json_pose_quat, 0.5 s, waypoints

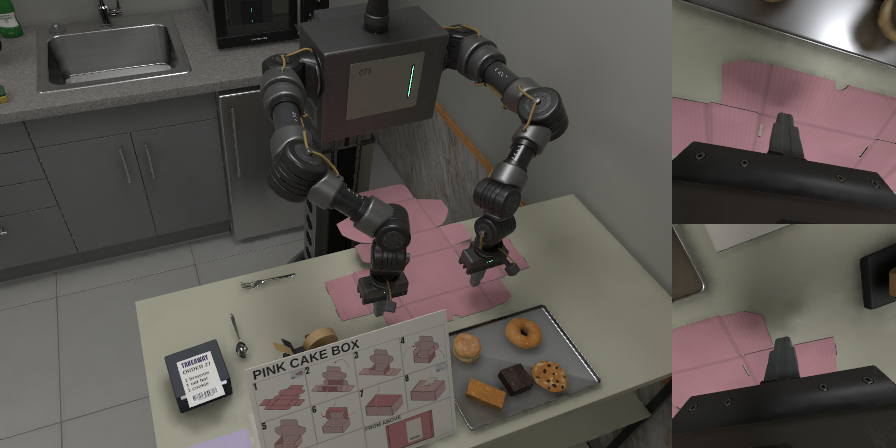R 574 -196 57, 0 0 -100, -9 -100 0, 0. L 579 84 54, 0 0 -100, -2 -100 0, 0. Base. Camera 1263 -663 1194, -63 31 -71, 39 92 5
{"right": {"position": [0.574, -0.196, 0.057], "rotation": [0.000, -0.999, 0.045, 0.002], "gripper": 0.000}, "left": {"position": [0.579, 0.084, 0.054], "rotation": [0.001, 1.000, -0.012, 0.000], "gripper": 0.000}, "base": [0.000, 0.000, 0.000]}

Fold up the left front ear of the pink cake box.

{"right": {"position": [0.576, -0.136, 0.019], "rotation": [0.000, -1.000, 0.020, 0.001]}, "left": {"position": [0.586, 0.073, 0.020], "rotation": [0.001, 1.000, -0.020, 0.000]}}
